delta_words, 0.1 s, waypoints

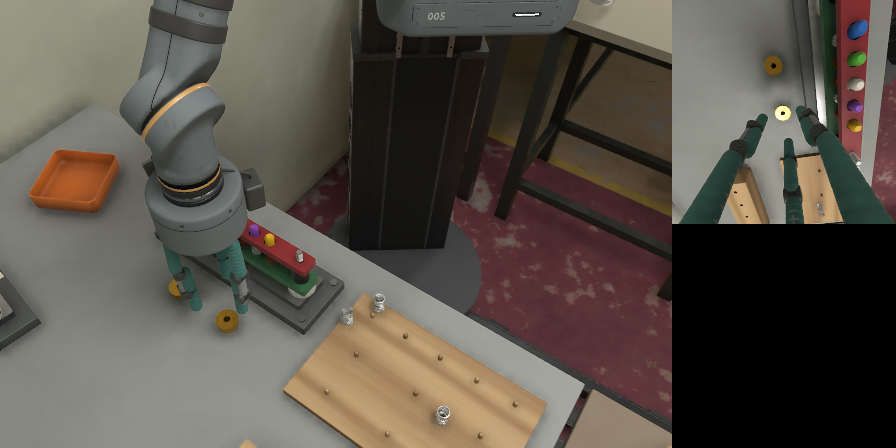R -149 657 432, 0 100 0, 7 1 100, 52. Base. Camera 737, 0 77 64, 100 0 0

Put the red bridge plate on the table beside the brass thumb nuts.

R up 50 away 20 cw 13 open 3 B500500500
